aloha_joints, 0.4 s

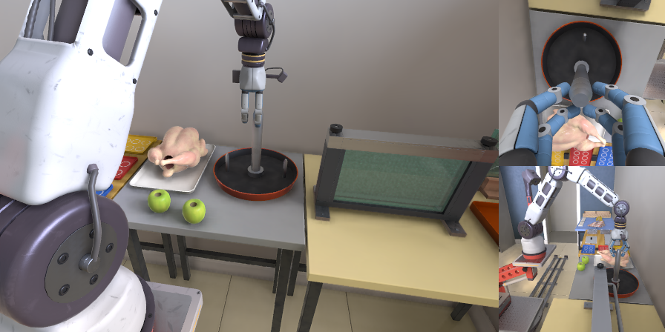R joints 14 32 93 0 55 159, 852 -139 199, 0 0 -100, -99 -13 0, 31, tips 19 -24 146, 18 23 146, -18 8 142, -18 -10 143. Torso joints 414. Base. Camera 116 -235 520, 83 11 -55, 15 -99 3
[0.238, 0.554, 1.629, -0.001, 0.955, 2.776, 0.25, 0.019, -0.024, 0.146, 0.018, 0.023, 0.146, -0.018, 0.008, 0.142, -0.018, -0.010, 0.143, 0.414, 0.000, 0.000, 0.000]

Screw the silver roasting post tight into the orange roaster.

[0.257, 0.532, 1.663, 0.001, 0.943, 1.939, 0.30, 0.018, -0.026, 0.146, 0.018, 0.027, 0.146, -0.018, 0.025, 0.146, -0.018, -0.025, 0.146, 0.414, 0.000, 0.000, 0.000]
